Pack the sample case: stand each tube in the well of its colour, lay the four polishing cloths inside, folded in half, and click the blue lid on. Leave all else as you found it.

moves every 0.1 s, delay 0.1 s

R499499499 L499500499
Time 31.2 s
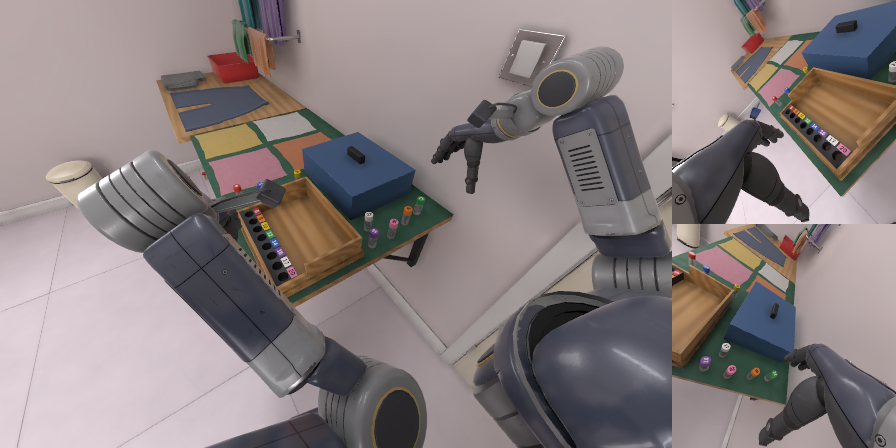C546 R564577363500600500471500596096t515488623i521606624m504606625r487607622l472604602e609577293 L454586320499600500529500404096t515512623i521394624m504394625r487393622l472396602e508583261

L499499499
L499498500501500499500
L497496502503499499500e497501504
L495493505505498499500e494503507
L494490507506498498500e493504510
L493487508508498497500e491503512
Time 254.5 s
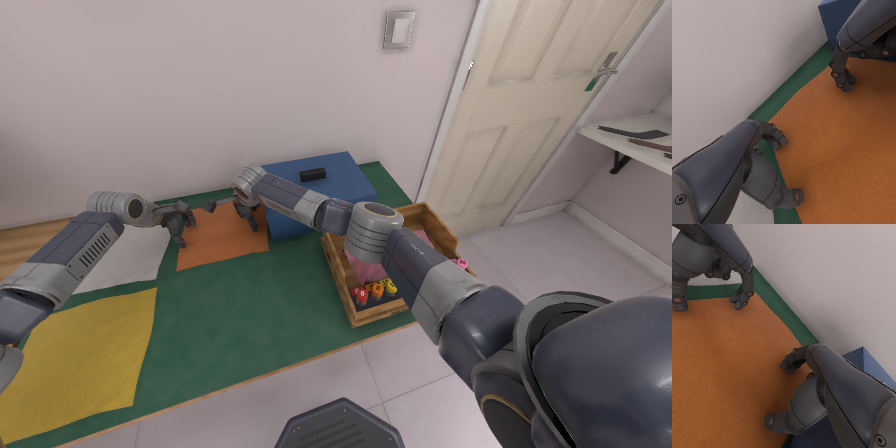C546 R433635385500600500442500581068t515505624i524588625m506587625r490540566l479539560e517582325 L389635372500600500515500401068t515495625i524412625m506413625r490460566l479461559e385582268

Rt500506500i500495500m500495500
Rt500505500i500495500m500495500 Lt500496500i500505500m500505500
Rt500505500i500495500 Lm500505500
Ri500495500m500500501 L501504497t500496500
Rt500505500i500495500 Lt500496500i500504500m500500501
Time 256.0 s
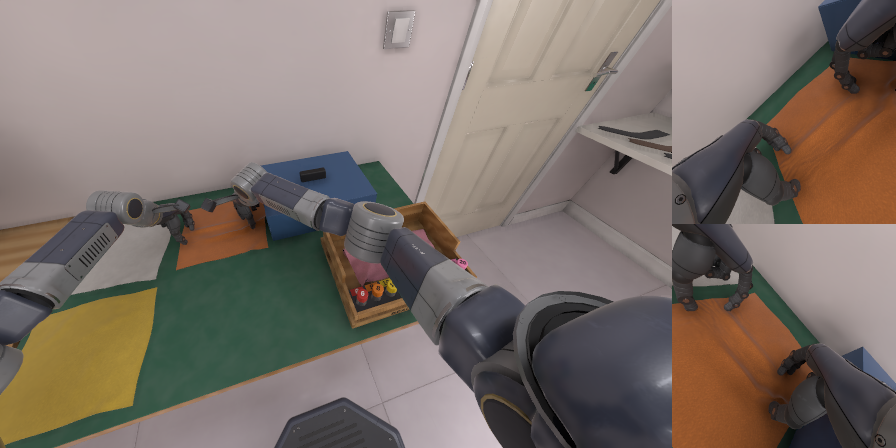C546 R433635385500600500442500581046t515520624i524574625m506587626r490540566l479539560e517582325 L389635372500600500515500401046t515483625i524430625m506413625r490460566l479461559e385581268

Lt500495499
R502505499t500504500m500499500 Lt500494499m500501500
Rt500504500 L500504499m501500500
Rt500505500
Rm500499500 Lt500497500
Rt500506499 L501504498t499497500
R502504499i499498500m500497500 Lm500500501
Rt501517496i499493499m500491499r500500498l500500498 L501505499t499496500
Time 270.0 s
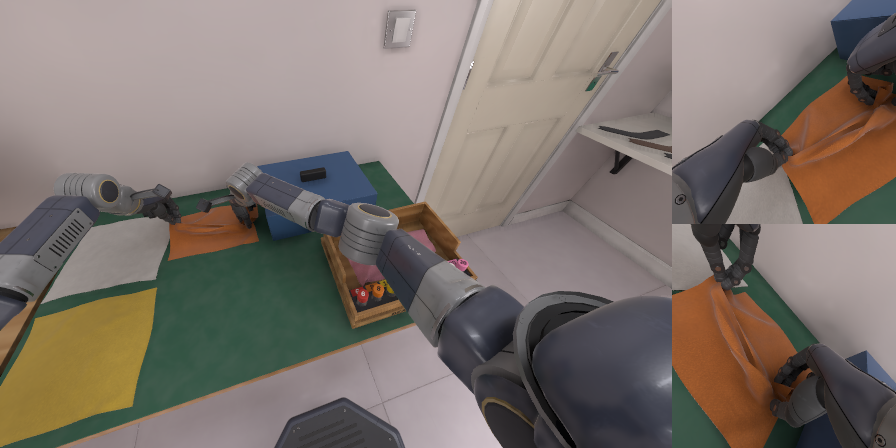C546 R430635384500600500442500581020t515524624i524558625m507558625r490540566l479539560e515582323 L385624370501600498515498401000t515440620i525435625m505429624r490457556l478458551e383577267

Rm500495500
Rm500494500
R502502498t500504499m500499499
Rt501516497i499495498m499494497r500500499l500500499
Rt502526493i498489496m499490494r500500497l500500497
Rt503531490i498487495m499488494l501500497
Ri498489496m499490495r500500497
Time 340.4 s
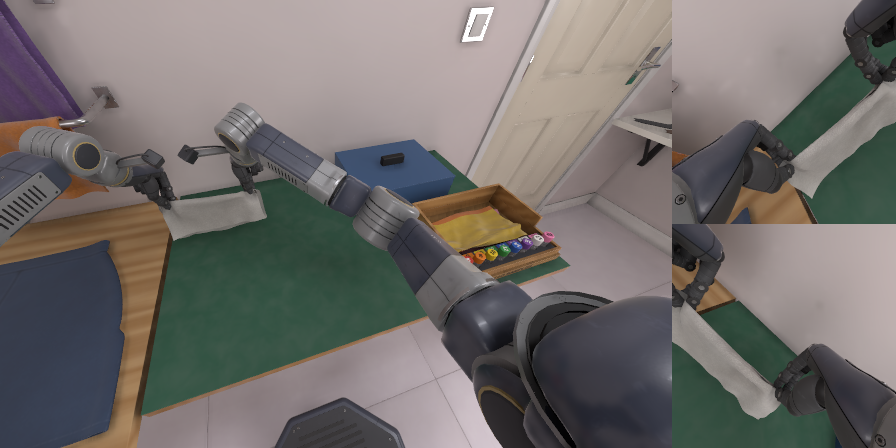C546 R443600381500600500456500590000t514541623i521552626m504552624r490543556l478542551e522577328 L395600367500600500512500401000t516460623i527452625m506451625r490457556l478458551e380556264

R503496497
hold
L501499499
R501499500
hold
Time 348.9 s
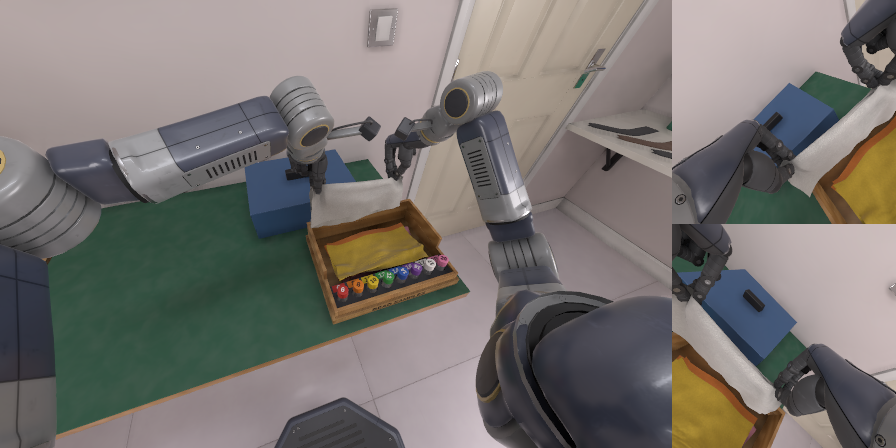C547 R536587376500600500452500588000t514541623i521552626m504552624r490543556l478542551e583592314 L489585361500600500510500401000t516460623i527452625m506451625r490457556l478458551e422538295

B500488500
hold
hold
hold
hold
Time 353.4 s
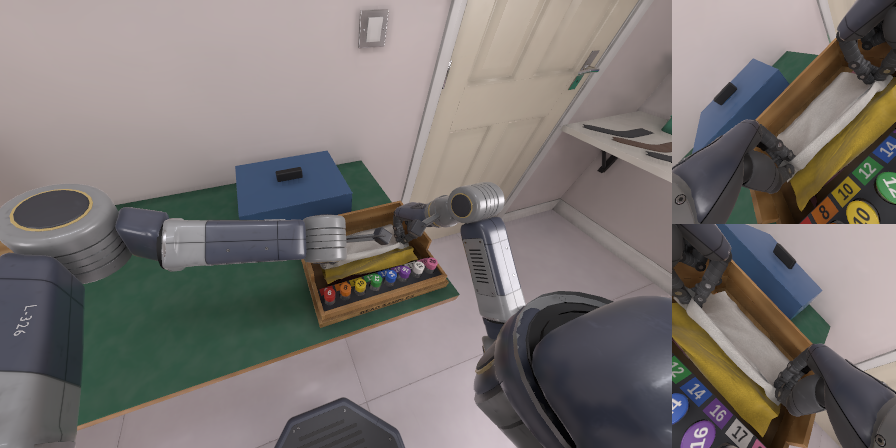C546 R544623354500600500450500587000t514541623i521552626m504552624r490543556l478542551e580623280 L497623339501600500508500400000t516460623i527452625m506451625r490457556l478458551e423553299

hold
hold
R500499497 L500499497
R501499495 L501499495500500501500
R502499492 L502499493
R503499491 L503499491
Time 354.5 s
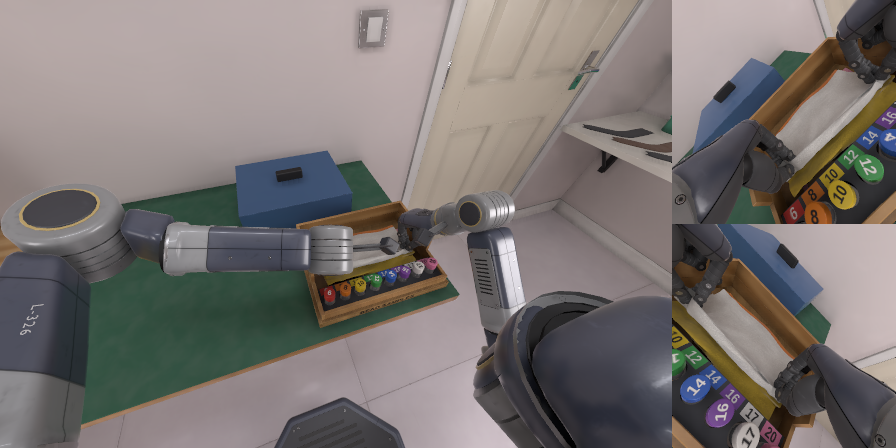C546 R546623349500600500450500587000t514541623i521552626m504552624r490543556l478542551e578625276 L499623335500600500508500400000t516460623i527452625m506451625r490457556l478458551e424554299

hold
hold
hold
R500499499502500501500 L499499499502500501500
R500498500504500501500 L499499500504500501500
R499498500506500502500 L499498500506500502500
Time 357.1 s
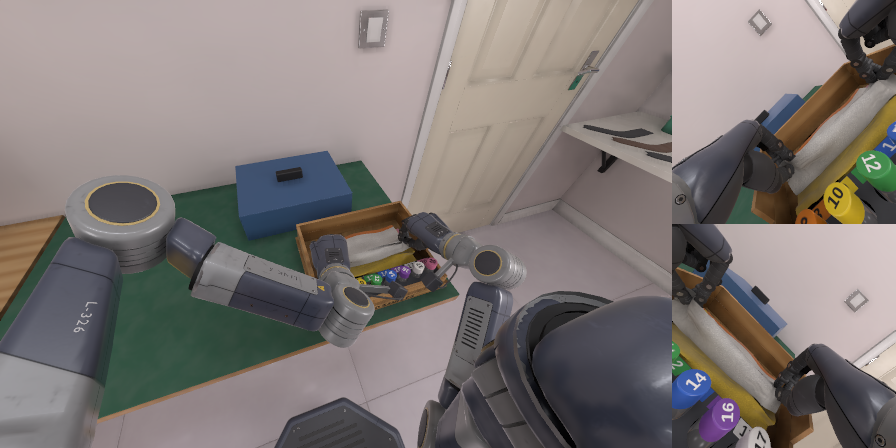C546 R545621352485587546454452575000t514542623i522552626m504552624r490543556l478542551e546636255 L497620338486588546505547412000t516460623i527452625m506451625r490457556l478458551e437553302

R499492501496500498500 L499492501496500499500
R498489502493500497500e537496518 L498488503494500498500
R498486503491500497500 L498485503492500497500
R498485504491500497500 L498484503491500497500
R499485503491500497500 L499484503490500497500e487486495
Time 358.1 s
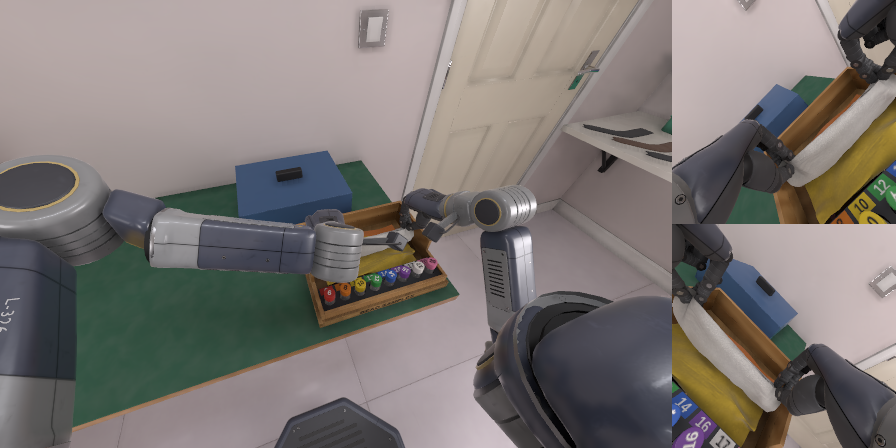C546 R544609354494598520451480585000t514542623i522552626m504552624r490543556l478542551e581623279 L497608340493598520508521402000t516460623i527452625m506451625r490457556l478458551e426544298

R500483498491500496500 L499484497491500497500
R500485497491500497500 L500486497491500498500e495493497
R500487497492500498500 L500487498493500498500
R500489498495500498500e510482513 L500489498495500498500
R500492498497500499500e511485507 L499493498496500498500
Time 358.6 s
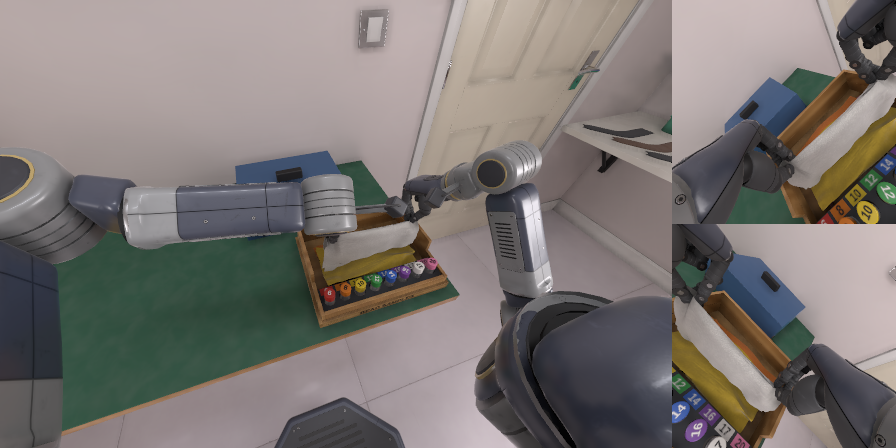C546 R545601353499600503450497586000t514542623i522552626m504552624r490543556l478542551e588611293 L497600339498600504508504400000t516460623i527452625m506451625r490457556l478458551e423541296

R500496498498500499500e506491503
hold
hold
hold
hold
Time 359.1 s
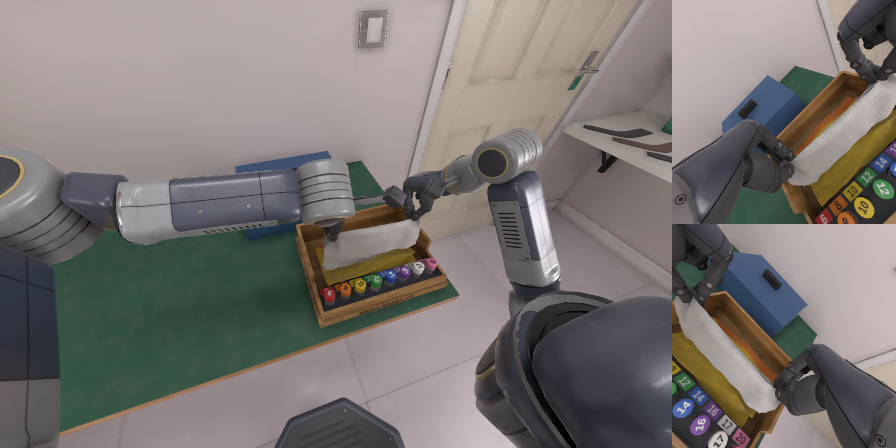C546 R545599353501600500450501586000t514542623i522552626m504552624r490543556l478542551e591607295 L497599338500600500508500400000t516460623i527452625m506451625r490457556l478458551e422541296

hold
hold
hold
hold
hold
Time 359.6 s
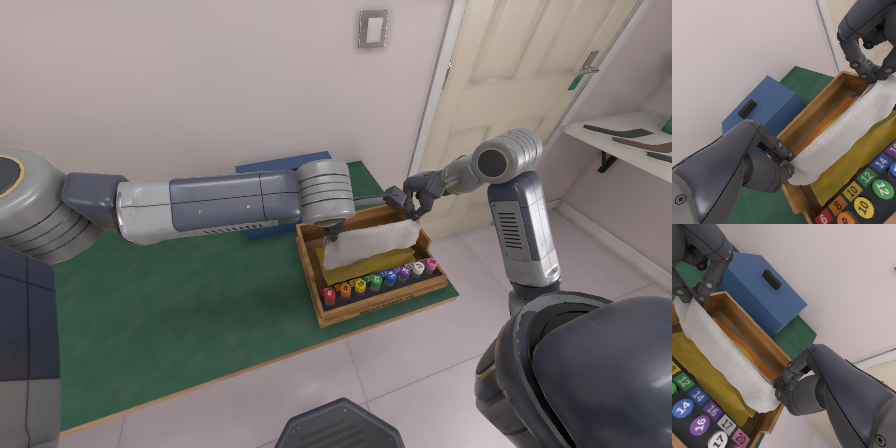C546 R545599353501600500450501586000t514542623i522552626m504552624r490543556l478542551e591607295 L497599338500600501508501400000t516460623i527452625m506451625r490457556l478458551e422541296

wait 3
R500494496e504497501 L500493496
R501490492501500501500e509491499 L500488493
R502490489e510492497 L501487490499500500500
R502493488e509494495 L502490487
R503496487e509495493 L503493486
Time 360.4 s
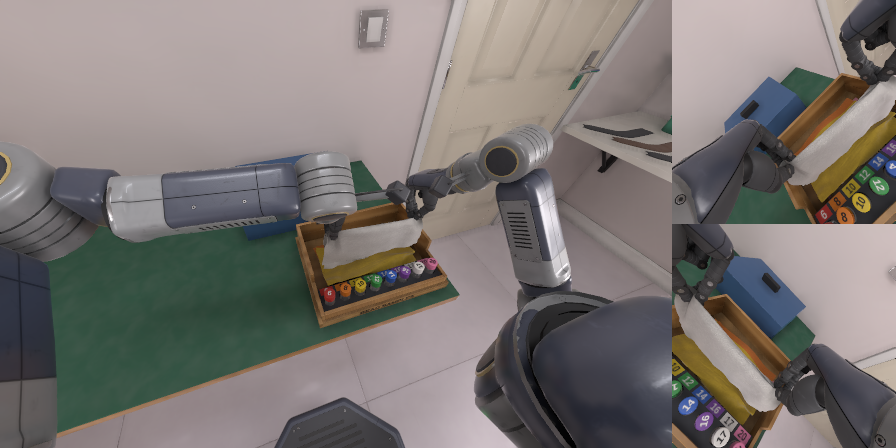C546 R545596350500600501450499586000t514542623i522552626m504552624r490543556l478542551e594604294 L498595336500600500509500400000t516460623i527452625m506451625r490457556l478458551e422539296

R503498487e508497491 L503496486
R502499491 L501498491
R500499496 L500499496
hold
hold
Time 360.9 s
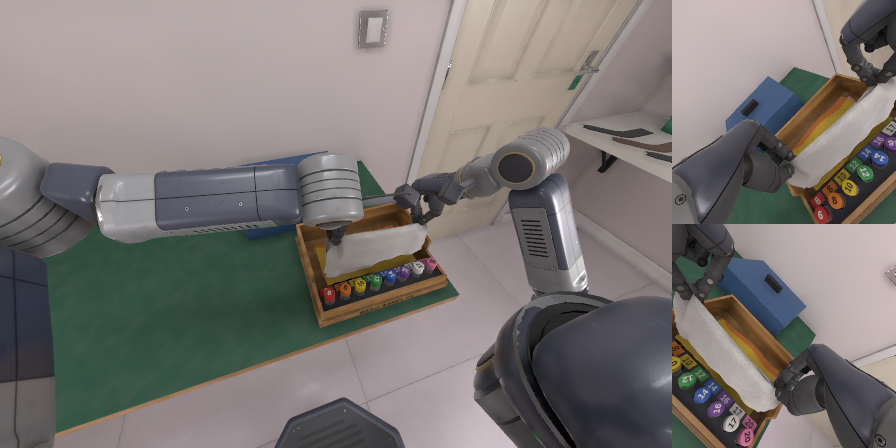C546 R547595346500600501450499587000t514542623i522552626m504552624r490543556l478542551e597603291 L499593331500600500508500400000t516460623i527452625m506451625r490457556l478458551e423538295

hold
hold
hold
hold
hold
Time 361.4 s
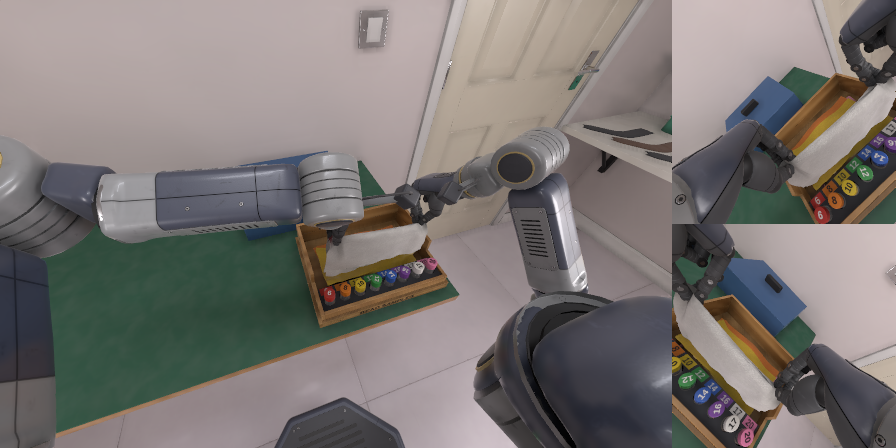C546 R546595346500600500450500587000t514542623i522552626m504552624r490543556l478542551e597603291 L499593331500600500508499400000t516460623i527452625m506451625r490457556l478458551e423538295

hold
hold
hold
hold
hold
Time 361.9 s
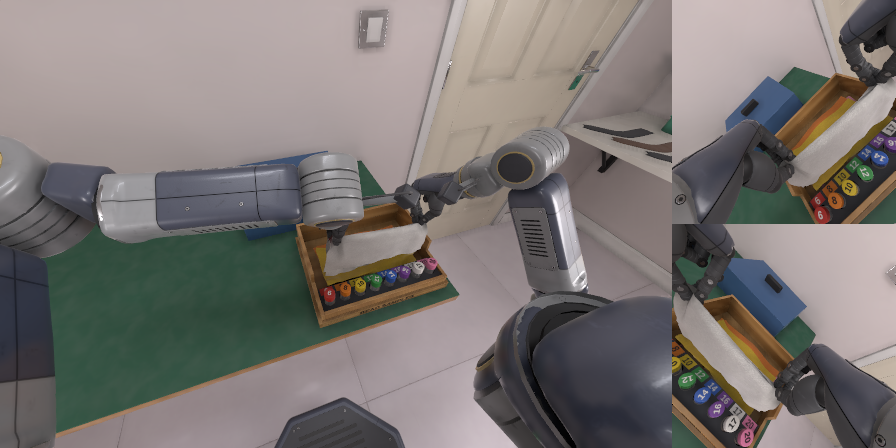C546 R546595346500600500450500587000t514542623i522552626m504552624r490543556l478542551e597603291 L499593331500600499508499400000t516460623i527452625m506451625r490457556l478458551e423538295

hold
hold
hold
hold
R500502498e503499497 L499502498
R500505498e505499493 L500506497
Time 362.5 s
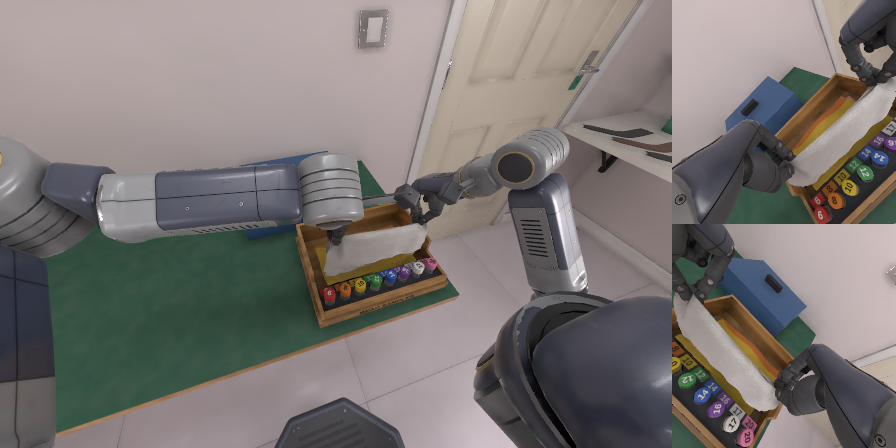C546 R546595346500600500450500587000t514542623i522552626m504552624r490543556l478542551e597603291 L499593331500600500508500400000t516460623i527452625m506451625r490457556l478458551e423538295

R500509497e506500489 L500510496
R500512497500501500500e503503488 L500513496501500501500
R500513498e498508491 L498513500
R498512501500500500500 L497512505
R497511505 L496510509
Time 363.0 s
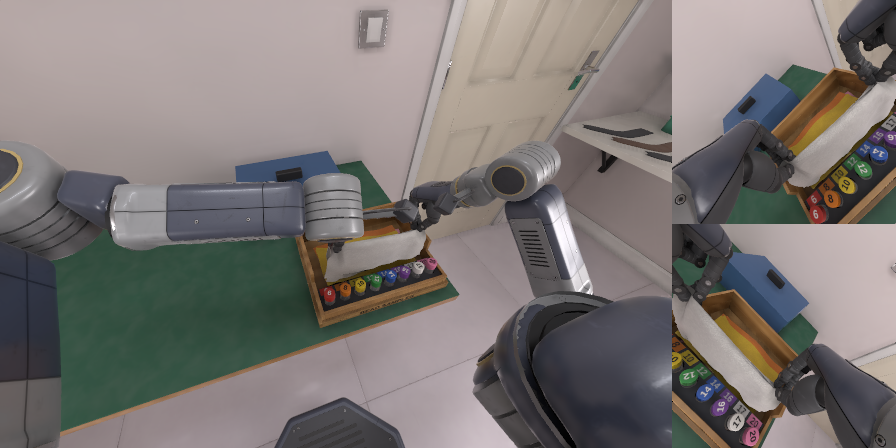C546 R547601345500600500451500587000t514542623i522552626m504552624r490543556l478542551e599605286 L499599331499600500508500400000t516460623i527452625m506451625r490457556l478458551e424540296

R497510508 L495509511
R497509509 L495509510
R496509509 L496509510
R496508509 L496510509
R497509509 L495510509
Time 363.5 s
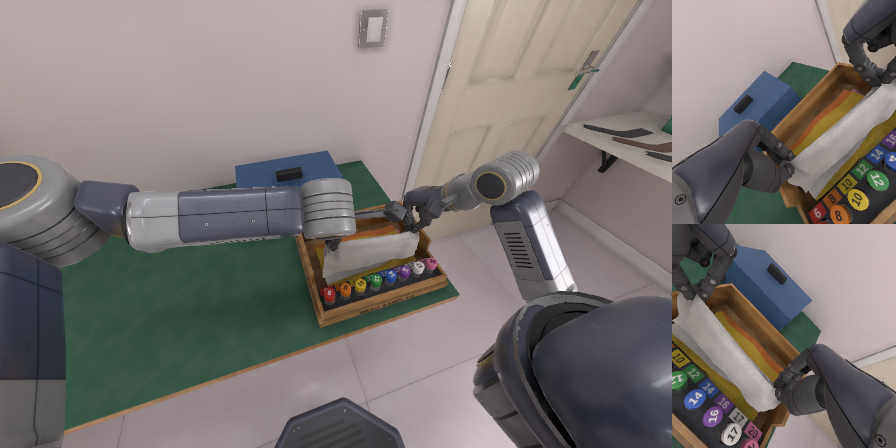C546 R545607350500600500450500587000t514542623i522552626m504552624r490543556l478542551e596608285 L497604337499600500508500400000t516460623i527452625m506451625r490457556l478458551e423544297

R496509508 L496510509e497503500
R496509508 L496510509
R496509508 L496510509
R497509508 L496510509
R497509509 L496510509
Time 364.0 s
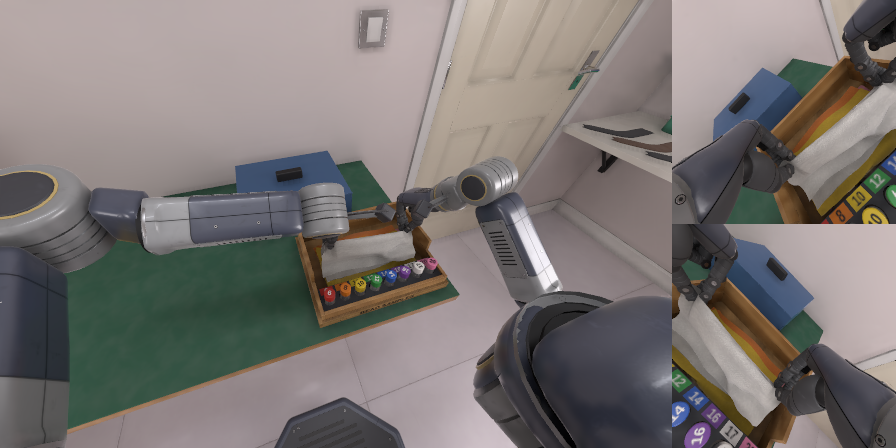C546 R543612355500600500450500587000t514542623i522552626m504552624r490543556l478542551e594610286 L495611342499600500508500400000t516460623i527452625m506451625r490457556l478458551e422547298

R496509509 L496511508
R497509508 L496511508
R496509508 L496510509
R496510508 L496511509
R497509508 L497511508
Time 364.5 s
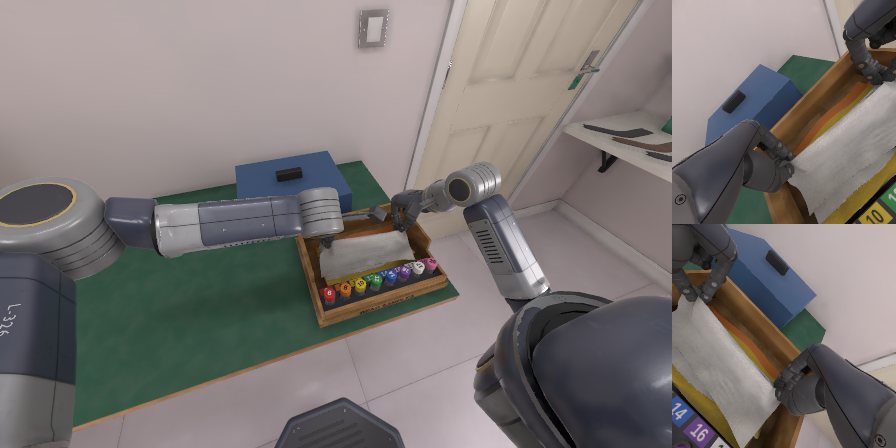C546 R542617360500600500450500587000t514542623i522552626m504552624r490543556l478542551e592611287 L494616347499600500508500400000t516460623i527452625m506451625r490457556l478458551e422551298

R497508507 L497510507e501505501
R497507506 L497508506e499503500
R498505504 L497506504e499503500
R498503503 L498504502
hold
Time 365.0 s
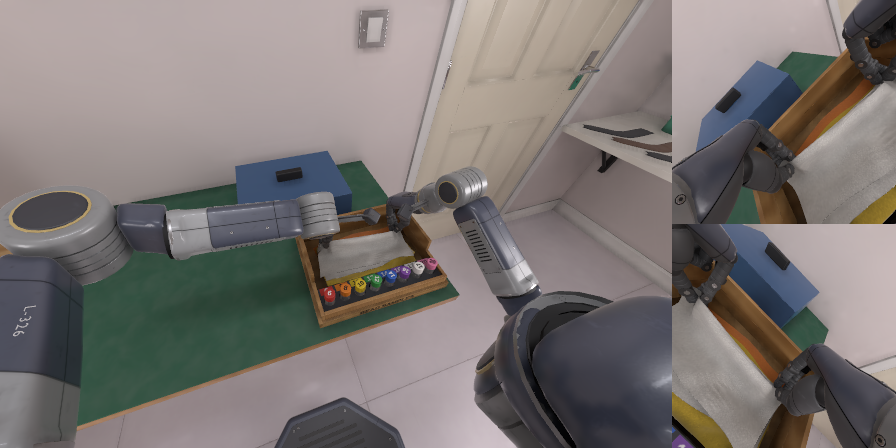C546 R541622364500600500450500587000t514542623i522552626m504552624r490543556l478542551e590612288 L492622352499600500508500400000t516460623i527452625m506451625r490457556l478458551e422554298

L499500499
hold
hold
Rt503520490i499486494m501492495r500500501l500500501 Lt502479491i493511495m499510494
Rt502506497i501499498m502502499r500498503l501498502 Lt500493497i496500499m500498498r500500503l500500502
Rt500488501i500508499m502513501r500498505l500499504 Lt500510500i498485500m502485500r500503505l501503505
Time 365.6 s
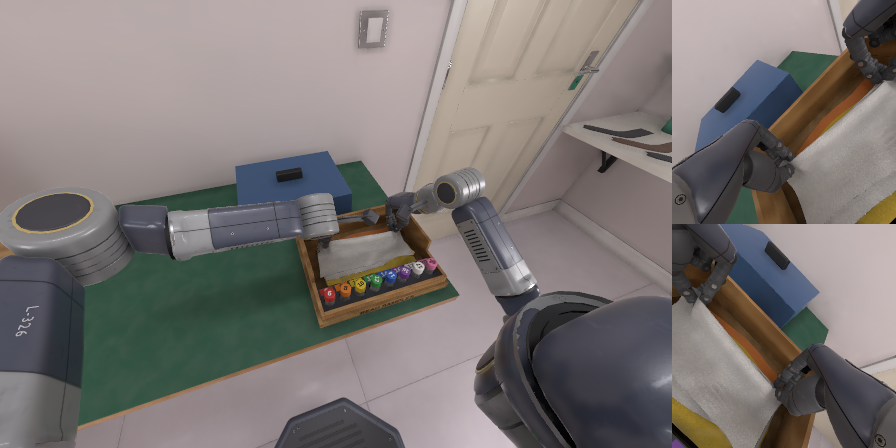C546 R540623365500600500450500587000t515542623i523552626m505552624r490543556l478542551e590613288 L492623352499600500508500400000t516460623i526451625m504451625r490457556l478458551e422555299

Rt499478503i500519501m501517502r500498508l500498505 Lt500517502i499485500m503480501r500502505l501503507
Rt500479503i501515501m500515502 Lt500519502i500481499m502482501
Rt500489501i501511500m500507500r500500504l500500502 Lt500510501i500489500m501492501r500500502l500500504
Rt500497500i500504500r500500502l501500502 Lt500502500i500495500r500500502l500500502
Lr500500502
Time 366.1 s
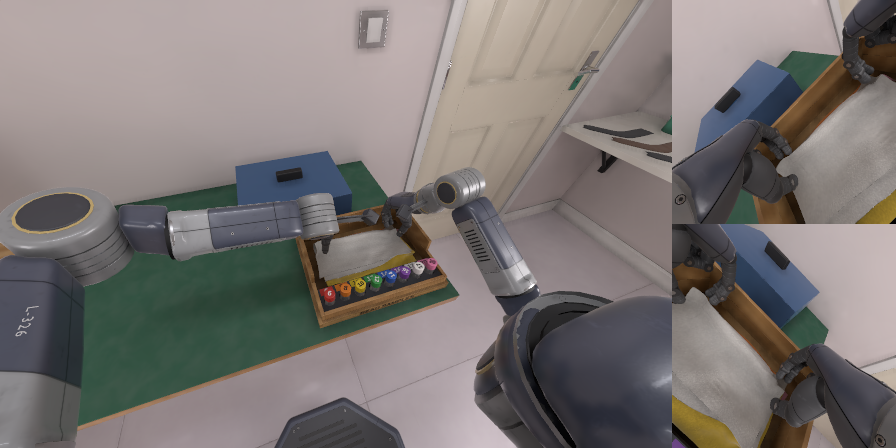C546 R540623365500600500450500587030t515524624i524568625m506570625r490540565l478539557e590613288 L492623352499600500508500400032t515477624i524430625m506429625r490459562l479461559e422555299

Rm500499500l501500502 Lr500500502
Lr500500502
Rl500500501
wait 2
R499496501 L500496501500500499500
R498492503 L499493502
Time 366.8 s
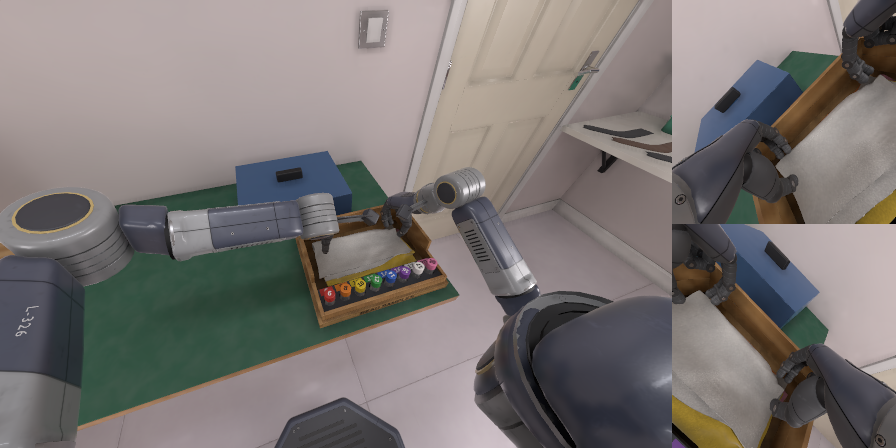C546 R540623365500600500450500587031t515524624i524570625m506570625r490540566l479539559e590613288 L492623352499600500508500400032t515476624i524430625m507430626r490459566l479461560e422555299

R497489505 L498488504500500499500
R497486507 L497485506
R497483507500500499500 L497483506
R497483506 L498483504
R497483504500500500500 L498483502e501490499
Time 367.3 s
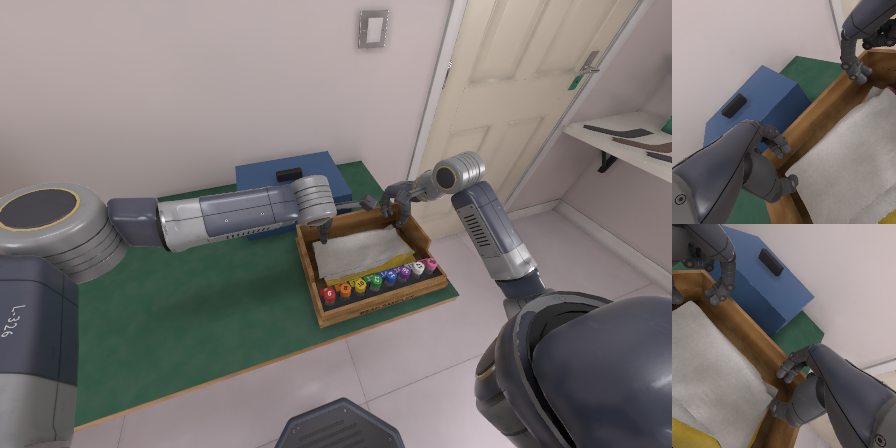C546 R539616369501600500450501587031t515524624i524570625m506570625r490540566l479539559e591608294 L491616355500600500508500400031t515476624i524430625m507430626r490459566l479461560e421553298

R498482502 L498483502
R498482502 L498482502
R498482502 L498483501
R498484502 L498484501
R498486501 L498487500
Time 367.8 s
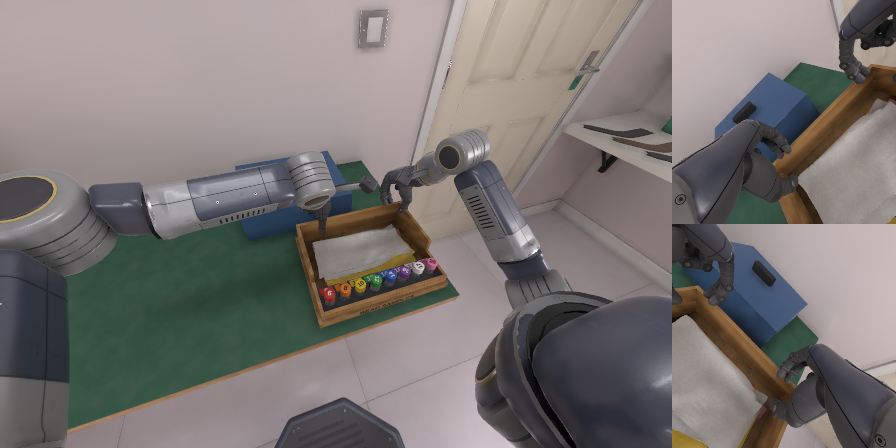C546 R539607371500600500450500587031t515524624i524570625m506570625r490540566l479539559e591602300 L491607357500600500508500400031t515476624i524430625m507430626r490459566l479461560e421548297

R498490500 L499490500
R499492500 L499492500
hold
R499498499
hold
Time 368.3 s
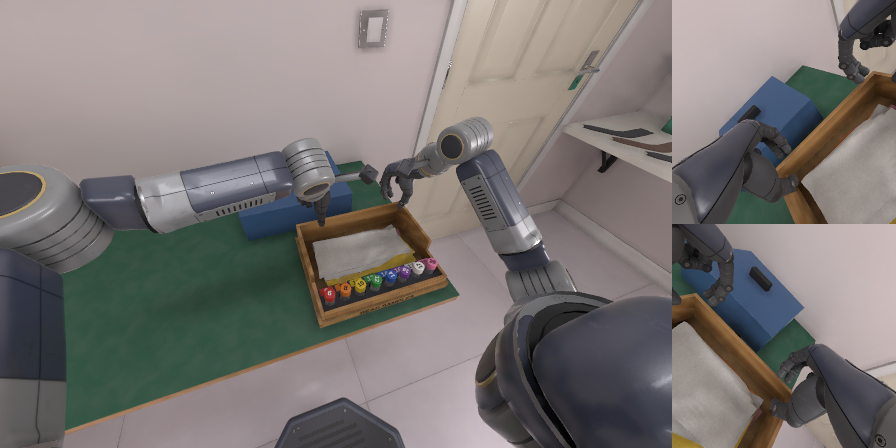C546 R538603371500600500450500587031t515524624i524570625m506570625r490540566l479539559e591599303 L491603358500600500508500400031t515476624i524430625m507430626r490459566l479461560e421546297

hold
R494495502t500496500i500505500m500505500 L494497495500502500500
R488490505500501500500t500494500i500507500m500507500 L488494491500503500500e486493493
R480486509501503500500 L481491488500504500500
R474485512501504500500i500502500 L476490485500504500500
R470487514500503500500 L475490483500505500500
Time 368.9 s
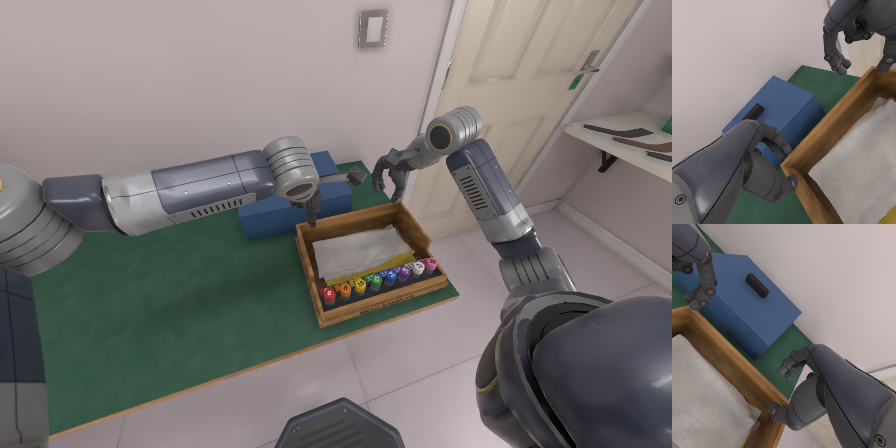C546 R532599375500600500453500588043t515518624i524576625m506576625r490540566l479539559e589595308 L484600354500600500504500400031t515476624i524430625m507430626r490459566l479461560e415544294

R469492515500503500500 L475491483500505500500
R469495515501503500500 L474495483500506500500e471497480
R468496514501503500500 L473498483500507500500e471498478
R468496514501503500500 L474501482500508500500e471503477
R468497515500503500500 L474504483500508500500e472505476
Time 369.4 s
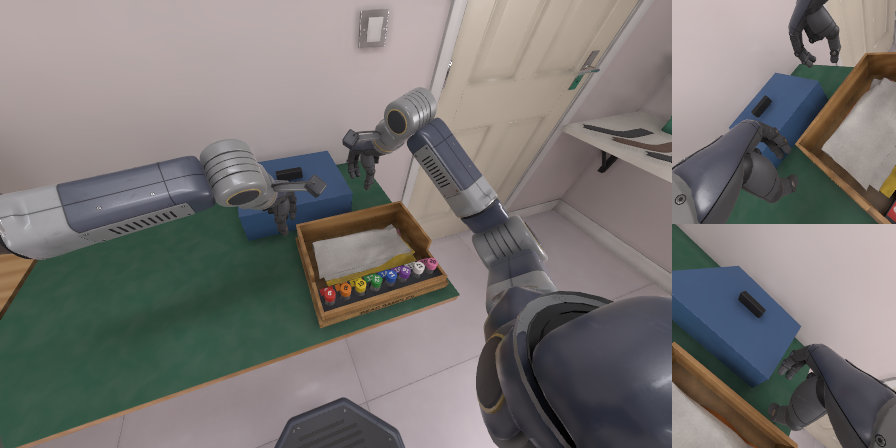C546 R515595384500600500458500591044t515518624i524576625m506577625r490540566l479539559e578588319 L471598345500600501492501400031t515476624i524430625m507430626r490459566l479461560e399542284

R468497515500503500500 L473505483499508500500
R468497515501503500500 L473505483499508500500
R468497514501503500500 L474505483500508500500
R468496514501503500500e473485511 L474505483500508500500e478509470
R468497514501503501500e473485510 L474505484500508500500e480507470
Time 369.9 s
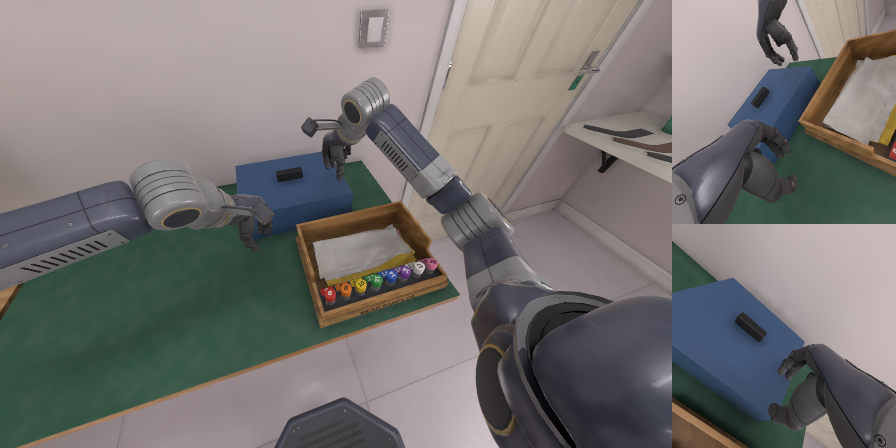C546 R498594393501600499463501593044t515518624i524576625m506577625r490540566l479539559e565581327 L456601337500600500477500403031t515476624i524430625m507430626r490459566l479461560e385546270

R469498515 L474506484500509500500
R469499515501502500500 L475509485500509500500
R469499514501502500500 L476513486500509500500
R469500514500502500500 L478517487500509500500
R469500515500502500500 L480519489500509500500e492517478
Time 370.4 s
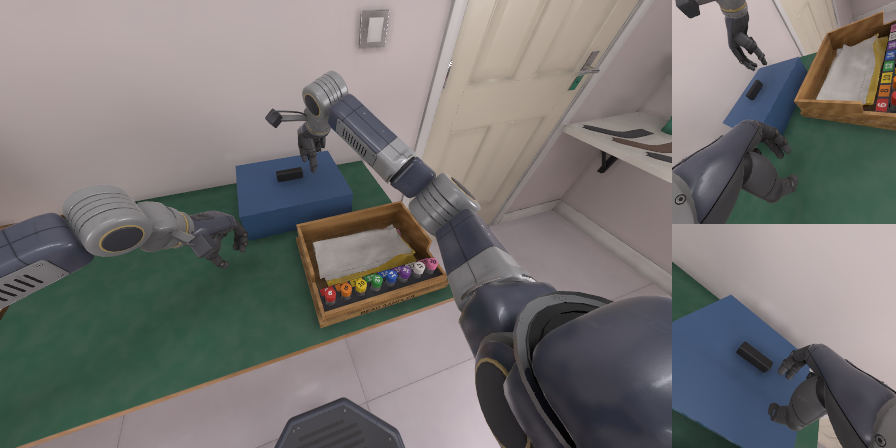C546 R481594401500600500467500594044t515518624i524576625m506577625r490540566l479539559e549574332 L443606329500600500461500408031t515476624i524430625m507430626r490459566l479461560e375552253

R469501515501502500500 L481521489499509500500e494516480
R470503514501502500500 L481521490500508500500e495518480
R477510510 L483519491500508500500e496519482
R485515506501501501500 L485516491500507500500e498516485
R494517503 L490512493500505500500e498511488
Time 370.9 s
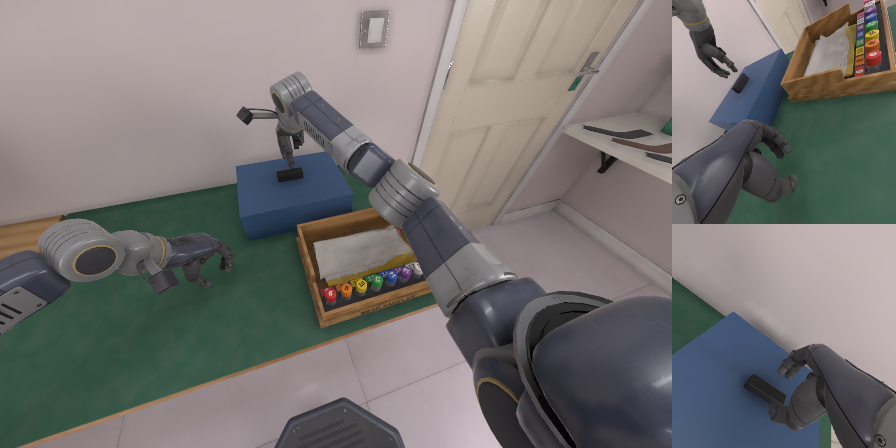C546 R466597409501600499470501595044t515518624i524576625m506577625r490540566l479539559e529566331 L433618324501600500447500415031t515476624i524430625m507430626r490459566l479461560e371563241

R499513501 L493508496500503500500
R501506500 L497504498500502500500
hold
hold
hold
hold
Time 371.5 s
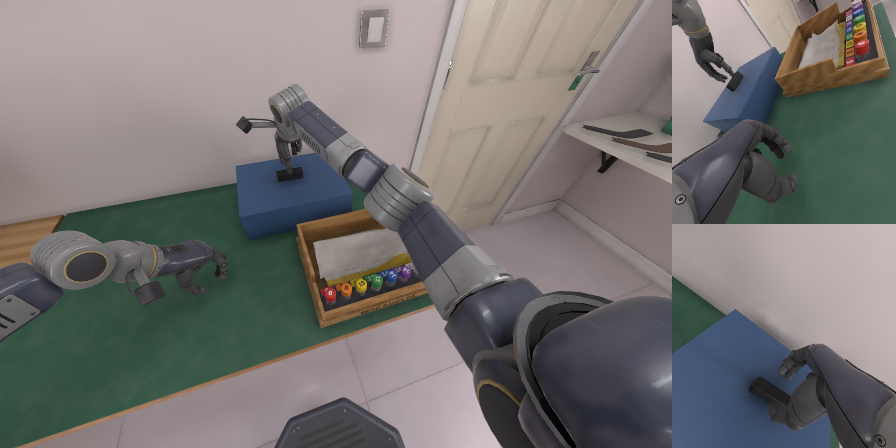C546 R464601410500600500470500595044t515518624i524576625m506577625r490540566l479539559e527568331 L429620323501600500443501418031t515476624i524430625m507430626r490459566l479461560e371566237

hold
R502500499 L502499500
R503500499 L503499500
hold
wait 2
R502500498
